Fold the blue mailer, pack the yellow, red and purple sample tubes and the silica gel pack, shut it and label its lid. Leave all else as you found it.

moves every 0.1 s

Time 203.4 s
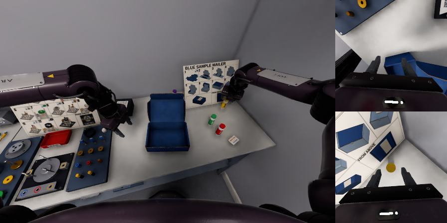C549 R601633392523588541587500451057e601545294 L449619324517599500532494594061e383531276 E500549

R504525507
R505523509500500500496
R503513505
R501503500
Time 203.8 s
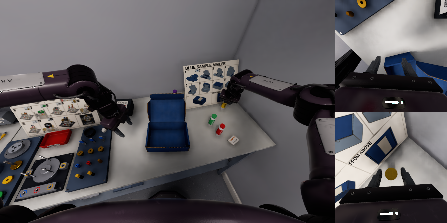C549 R602641395523589541587500451053e596551297 L449620324517599500532494594061e383531276 E500549

R500498498501500500496
hold
R500499498500500500496
hold
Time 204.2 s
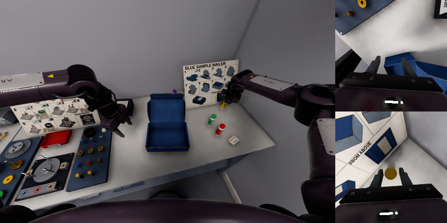C549 R602641395523588541587500451045e596551297 L449619324517599500532494594061e383531276 E500549

R500500499500500500496
hold
R499498498500500500496 L500499498
hold
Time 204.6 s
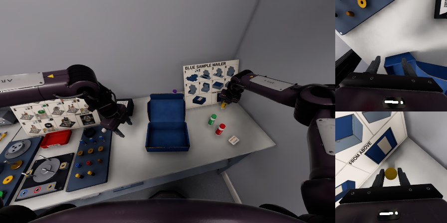C549 R602641395523588541587500451037e596551297 L449619324517599500532494594061e383531276 E500549

R500499498500500500496
hold
R500499499500500500496
hold
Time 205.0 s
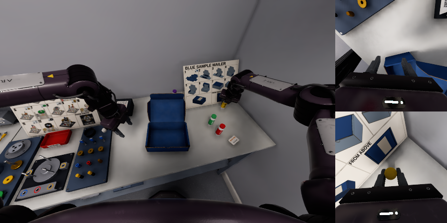C549 R602641395522589541587500451029e596551297 L449619324517599500532494594061e383531276 E500549

R499499498501500500496
hold
R500499498
R500496498
